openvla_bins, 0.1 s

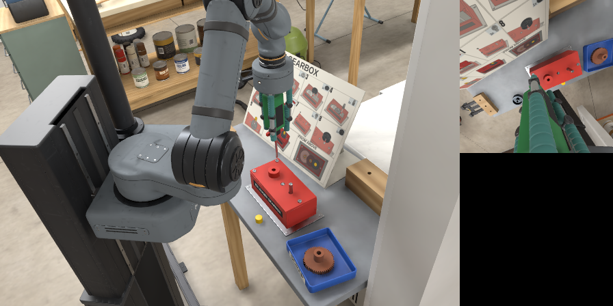R 124 -66 1095, 11 77 63, 71 39 -59, 48. Base. Camera 1722, -11 -76 -64

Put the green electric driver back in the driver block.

129 125 125 128 128 128 75 128 128 128
